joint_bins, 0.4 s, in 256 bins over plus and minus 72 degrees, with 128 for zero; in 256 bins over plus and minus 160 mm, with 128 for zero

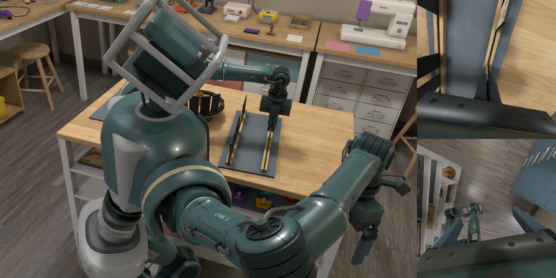R joints -7 119 25 116 -57 91 -145, 343 -337 254, 0 0 -100, 0 -100 0, 110. L joints 84 52 -82 81 -95 92 89, 529 337 74, 0 1 -100, 87 -50 0, 3. Torso joints 316. Base. Camera -115 -772 835, 28 78 -55, 95 -29 7

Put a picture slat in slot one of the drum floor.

128 128 128 128 128 128 128 255 132 128 130 129 130 133 128 0 128 128 128 128
